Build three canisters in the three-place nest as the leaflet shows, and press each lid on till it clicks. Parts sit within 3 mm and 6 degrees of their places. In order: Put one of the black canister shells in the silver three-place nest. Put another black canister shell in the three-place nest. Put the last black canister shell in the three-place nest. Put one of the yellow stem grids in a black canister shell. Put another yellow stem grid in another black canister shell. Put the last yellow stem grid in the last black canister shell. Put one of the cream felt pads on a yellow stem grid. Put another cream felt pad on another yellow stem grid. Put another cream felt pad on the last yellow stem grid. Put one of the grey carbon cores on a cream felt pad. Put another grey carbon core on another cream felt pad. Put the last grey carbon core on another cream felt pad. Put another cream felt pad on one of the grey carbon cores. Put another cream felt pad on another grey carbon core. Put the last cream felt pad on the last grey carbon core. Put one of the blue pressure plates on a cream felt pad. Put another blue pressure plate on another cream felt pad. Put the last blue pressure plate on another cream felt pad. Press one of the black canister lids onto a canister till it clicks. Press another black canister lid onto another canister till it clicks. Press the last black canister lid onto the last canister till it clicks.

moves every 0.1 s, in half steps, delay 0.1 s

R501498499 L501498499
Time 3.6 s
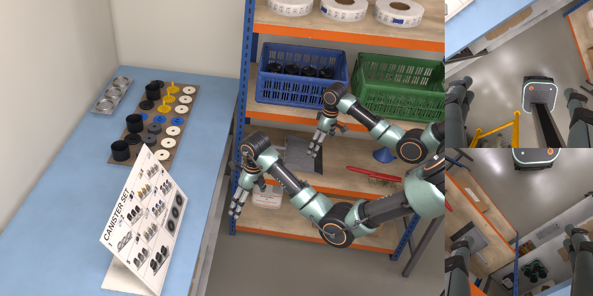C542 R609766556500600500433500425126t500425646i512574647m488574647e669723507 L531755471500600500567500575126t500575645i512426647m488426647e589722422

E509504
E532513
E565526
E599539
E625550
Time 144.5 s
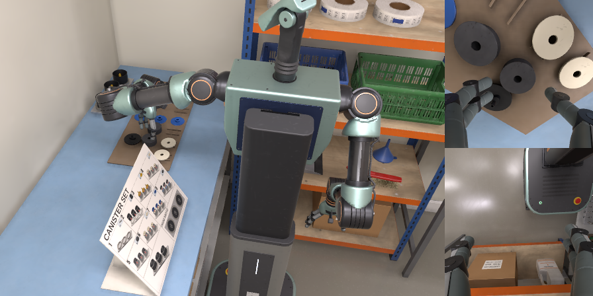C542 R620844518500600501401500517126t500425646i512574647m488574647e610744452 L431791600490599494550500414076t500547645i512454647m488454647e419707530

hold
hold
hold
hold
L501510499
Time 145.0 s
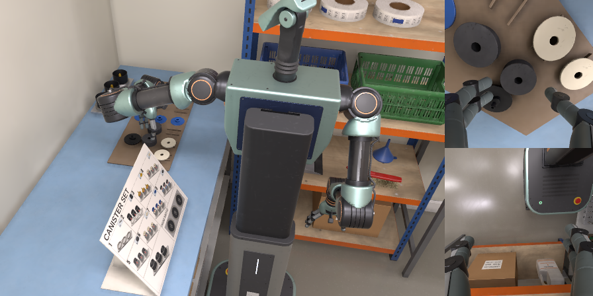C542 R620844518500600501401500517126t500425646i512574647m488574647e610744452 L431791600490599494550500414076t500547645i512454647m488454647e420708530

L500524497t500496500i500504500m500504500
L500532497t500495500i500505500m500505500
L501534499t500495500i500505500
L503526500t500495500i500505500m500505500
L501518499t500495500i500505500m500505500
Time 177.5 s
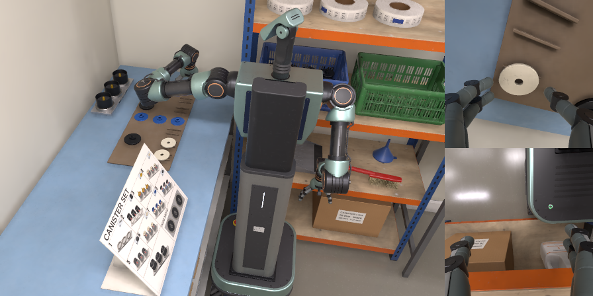C542 R631890596500600501401500517126t500425646i512574647m488574647e621789529 L469798703496595531401500485071t500545646i512457646m488457647e432751617

L501516499t500496500i500505500m500505500
L501506499t500496500i500505500m500505500
L501502499t500495500i500505500m500505500
Lt500499500i500505500m500505500
Lm500500499
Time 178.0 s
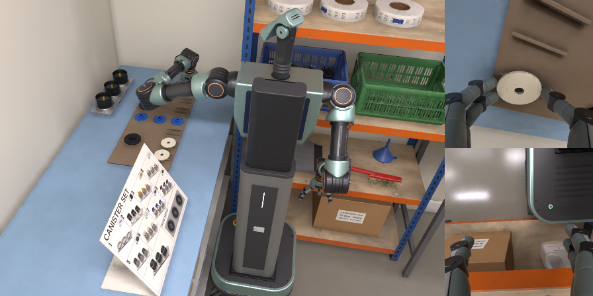C542 R631890595500600501401500517126t500425646i512574647m488574647e621789529 L469802703496595531401500485061t500540646i512462646m488464647e433756616

Li500505500m500499500
hold
L499498499
L497486500
L493472504t500498500i500501500m500501500
L480462514500496500500t500497500m500502500
L460458525500490500500
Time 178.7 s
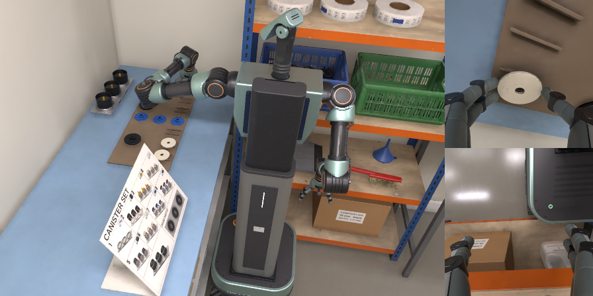C542 R631890596500600501401500517126t500425646i512574647m488574647e621789529 L468800703496595531401500485061t500541646i512463646m488463647e432753617

L440460536500486500500
L426464541501482501500i500502500
L416468542501480501500
L410468539501478501500
L409472532500478500500
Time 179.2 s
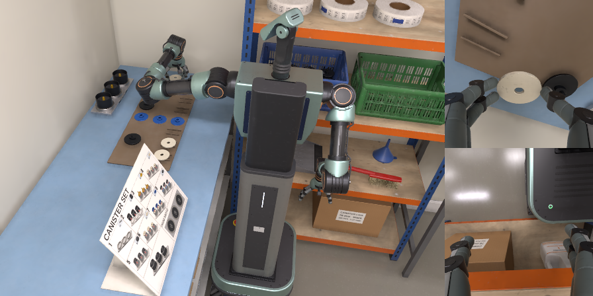C542 R631890596500600501401500517126t500425646i512574647m488574647e621789529 L448789714491595529405500470060t500540646i512462647m488463647e433751621

L406474529501478501500
L405476525501478501500
L403478521500476503500
L402480517500476503500
L401480512501478501500
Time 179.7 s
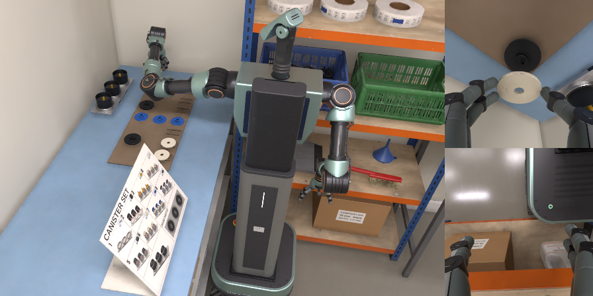C542 R631890596500600501401500517126t500425646i512574647m488574647e621789529 L423784721486595527413501451060t500540646i512462647m488463647e437753629

L395480507503476503500
L398482501501476504500
L400484497500478503500
L401484493500478503500
L411488489501480504500
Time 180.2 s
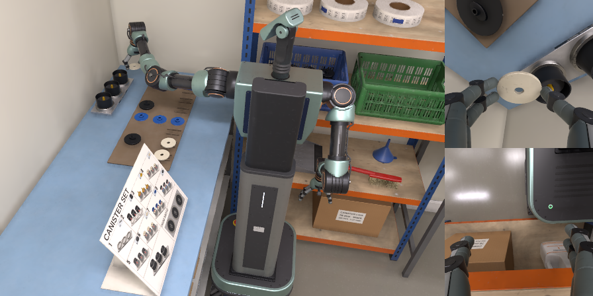C542 R631890596500600501401500517126t500425646i512574647m488574647e621789529 L395780722481595523425501434060t500540646i512462647m488464647e441748640

L422490486501482504500
L439496486500488503500
L461500488500492503500
L478498491
L490496496
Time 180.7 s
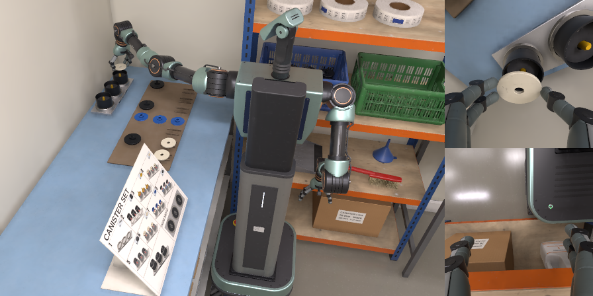C542 R631890596500600500401500517126t500425646i512574647m488574647e621789529 L379780719477595521433500426060t500540646i512462647m488464647e444738648

L499496499501498501500
hold
hold
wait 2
L501494496
hold
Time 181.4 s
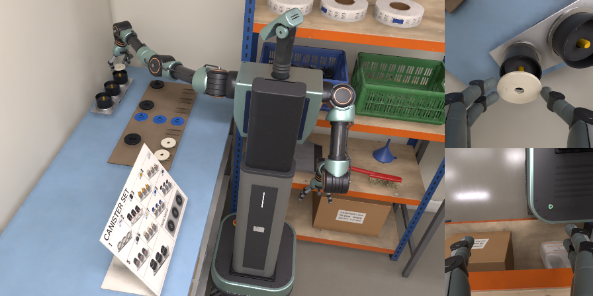C542 R631890596500600500401500517126t500425646i512574647m488574647e621789529 L378780719477595521434500425060t500540646i512462647m488464647e444737648

hold
hold
L501506496
L501514496
L501520496
L501522496
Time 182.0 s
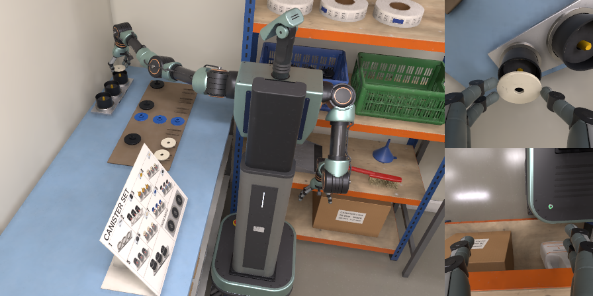C542 R631890596500600500401500517126t500425646i512574647m488574647e621789529 L378782718477595521434500425060t500540646i512462647m488464647e444738647

L503518497
L501510499
L501502499t500499500i500501500
Lt500501500i500499500m500499500
Lt500502500i500498500m500497500
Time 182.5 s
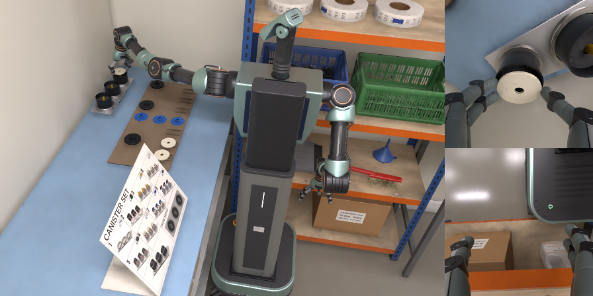C542 R631890596500600500401500517126t500425646i512574647m488574647e621789529 L378786718477595521434500425060t500540646i512462647m488463647e444740647

Lt500504500i500496500m500496500
Lt500505500i500495500m500495500
Lt500505500i500494500m500492500
Li500495500m500494500
hold
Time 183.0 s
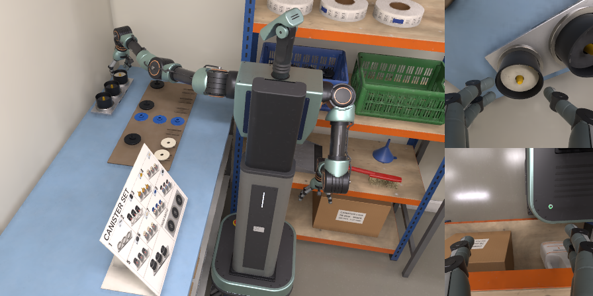C542 R631890596500600500401500517126t500425646i512574647m488574647e621789529 L378786718477595521434500425070t500545646i512457647m488458647e444740647

hold
L503498497
hold
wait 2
R501498499 L501494499
R501490499e500492500 L501486499e501488501
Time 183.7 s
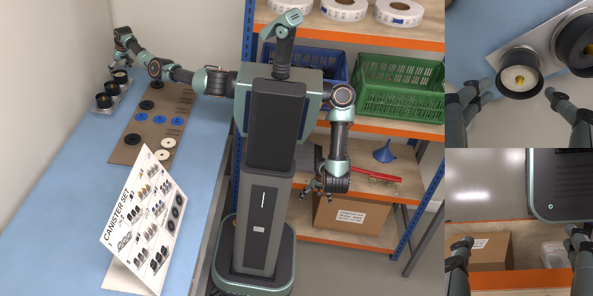C542 R631890596500600500401500517126t500425646i512574647m488574647e621789529 L378786718477595521434500425075t500546646i512454647m488455647e444741647

R501478499e500480500 L503476497e500478500
R501468499e499468501 L501464496e500468500
R500460497e497460500 L501456496e500460500
R500450497e499456499 L503448497e501454501
R500444500e499454496 L501442499e500450503
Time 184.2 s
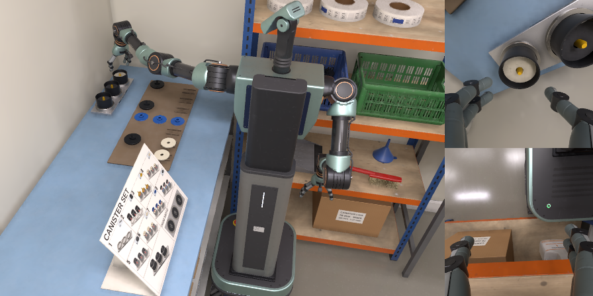C542 R631882595500600500401500517126t500425646i512574647m488574647e621783528 L378778718477595521434500425075t500546646i512454647m488455647e444734647

R500452500e500458497 L501448499e500454503
R501460499e500460500 L503456497e500458500
R501462499e499460501 L503460497e500460500
R501458499e500458500 L501456496e500458500
R500454497e499456499 L503452497e500456500
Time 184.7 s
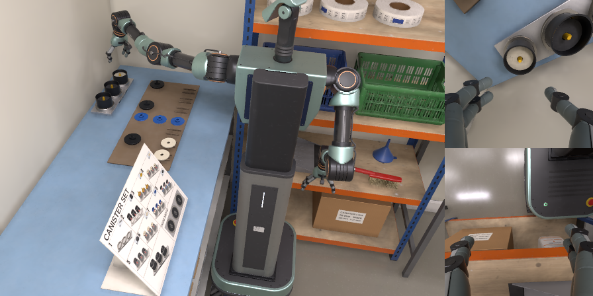C542 R631870596500600501401500517126t500425646i512574647m488574647e621772528 L378766718477595521434500425075t500546646i512454647m488455647e444722647

R500458497e500458500 L503456497e500458500
R501458499e500458500 L503454497e501456501
R501462499e499460501 L503458497e501458501
R501458499e500458500 L501456499e500456500
R501456499e500456500 L501456499e500456500
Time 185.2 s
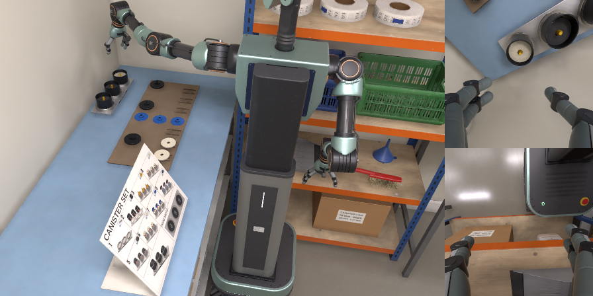C542 R631859596500600500401500517126t500425646i512574647m488574647e621760528 L378754718477595521434500425075t500546646i512454647m488455647e444711647

R501454499e500456500 L501452496e500456500
R501454499e499456499 L501450496e500456500
R501460499e499460501 L501454496e500458500
R501460499e499460501 L503456497e501458501
R501460499e499460501 L503458497e501458501
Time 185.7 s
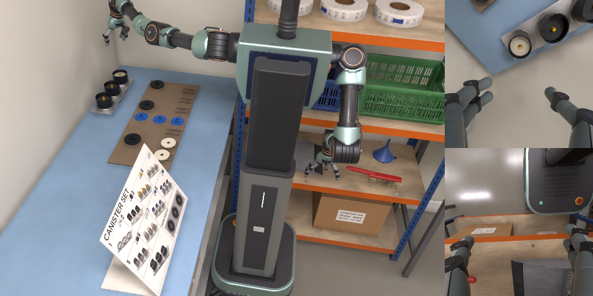C542 R631847596500600500401500517126t500425646i512574647m488574647e621749528 L378743718477595521434500425075t500546646i512454647m488455647e444700647

R500458497e499458501 L503458497e500458500
R500464497e497458503 L503462497e500460500
R501474499e499466504 L501470496e500466500
R503484500e499480504 L503482497e500478500
Re499494501 L503492497
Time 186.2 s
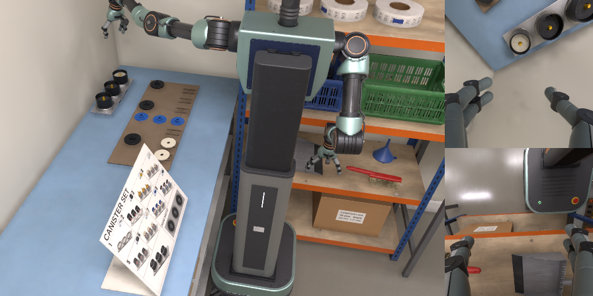C542 R631838596500600500401500517126t500425646i512574647m488574647e621738528 L378734718477595521434500425075t500546646i512454647m488455647e444689647

hold
hold
R500498497
hold
L504498493500496500500
L516506485500488500500
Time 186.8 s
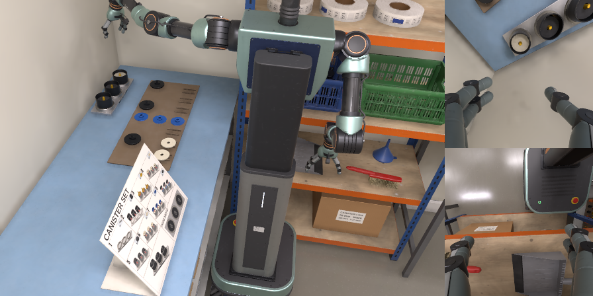C542 R631838596500600500401500517126t500425646i512574647m488574647e621737529 L378734718477595521434500425075t500546646i512454647m488455647e444689647

L529516475500478500500
L542524465499470499500
L547528460500466497500
L552530458500464497500
L553530457499462496500
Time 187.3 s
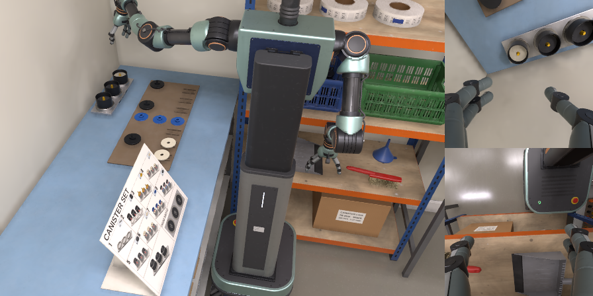C542 R631838596500600500401500517126t500425646i512574647m488574647e621737529 L386739712473595515451500413075t500546646i512454647m488455647e438698634

L553530457499460496500
L552532458500460497500
L552532458500460497500
L550532457500460497500
L550530457500462497500
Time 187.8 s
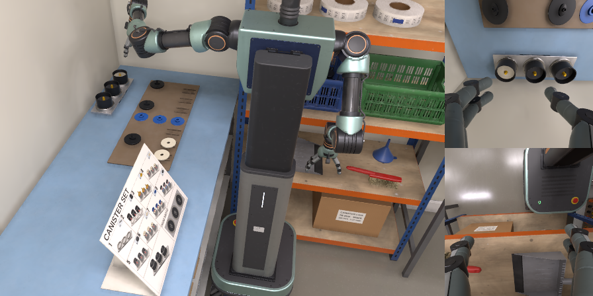C542 R631838596500600500401500517126t500425646i512574647m488574647e621737529 L399749701471596505484500401075t500546646i512454647m488455647e432696621

L552530458499462496500
L552530458500460494500
L549530458500460497500
L547530460499462496500
L549530461497462494500
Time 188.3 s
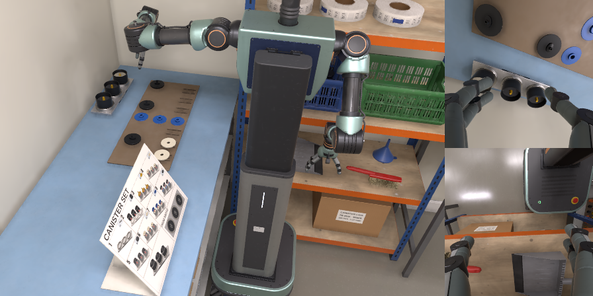C542 R631838596500600501401500517126t500425646i512574647m488574647e621737529 L411757691473596495516500401075t500546646i512454647m488455647e428688615

L550530460496460496500
L547530460497460497500
L549530458497460497500
L549530458497462497500
L550532460499462499500
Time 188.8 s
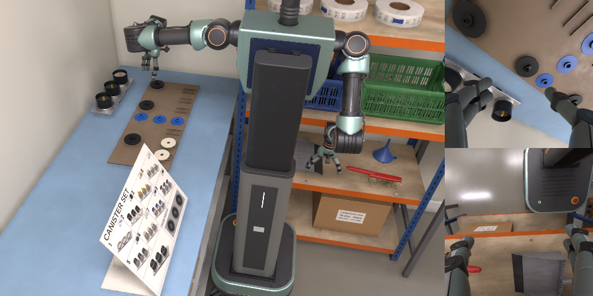C542 R631838596500600501401500517126t500425646i512574647m488574647e621737529 L425766680480597484553497415075t500546646i512454647m488455647e428688614

L549532458499460499500
L550532457499460499500
L552532458500462500500
L552532458501462501500
L552532458503460500500
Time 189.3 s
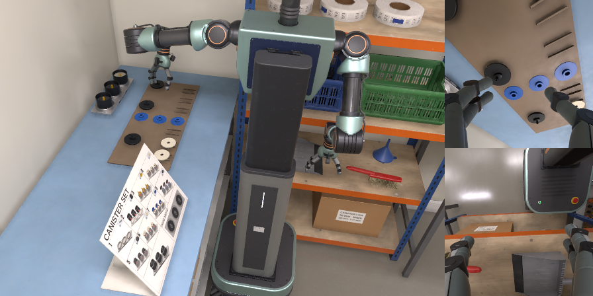C542 R631838596500600501401500517126t500425646i512574647m488574647e621737529 L437775670487597477577495436075t500546646i512454647m488455647e428689611

L552532458503460500500
L550532457504462501500
L550532457504462501500
L547530460506464503500
L542526468507468502500
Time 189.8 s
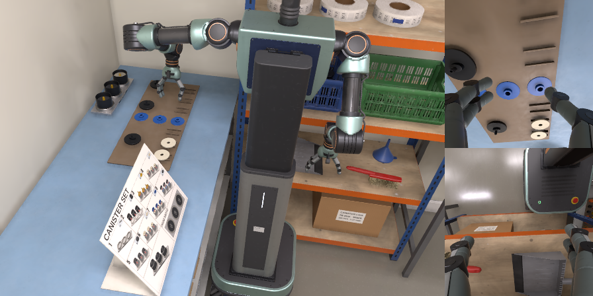C542 R631838596500600501401500517126t500425646i512574647m488574647e621737529 L451785658495597477595498470075t500546646i512454647m488455647e427687610

L530516476504478501500
L516506488
hold
L500498500500500500500
hold
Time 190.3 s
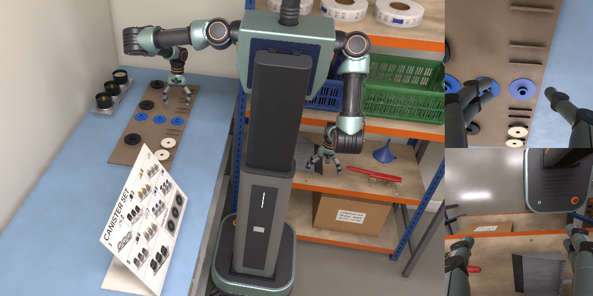C542 R631838595500600501401500517126t500425646i512574647m488574647e621737529 L458789653497598479599500486075t500546646i512454647m488455647e427688608

hold
hold
L503500500
hold
hold
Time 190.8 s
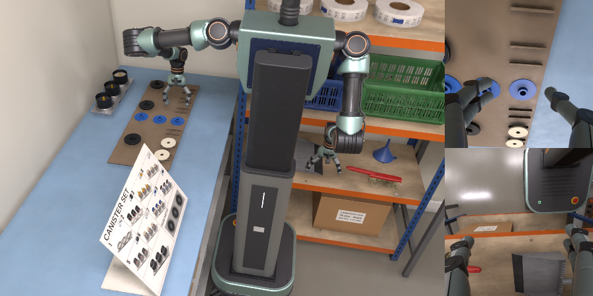C542 R631838596500600501401500517126t500425646i512574647m488574647e621737529 L458789654497598479599500486075t500546646i512454647m488455647e427690607

hold
hold
B495500500
B486500500
B474499500
B462499500
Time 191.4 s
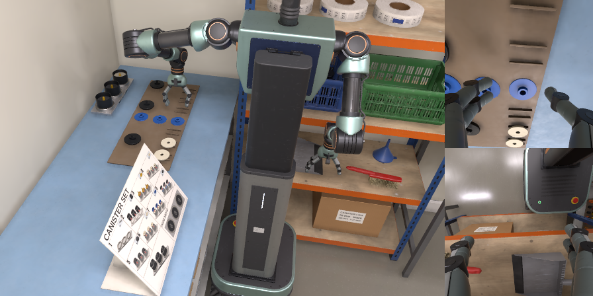C542 R631838594500600500401500517126t500425646i512574647m488574647e621737526 L458790652497598479599500487075t500546646i512454647m488455647e427691604

B452498500
B443498500
L500496494 B438498500
B434498499
B432498499
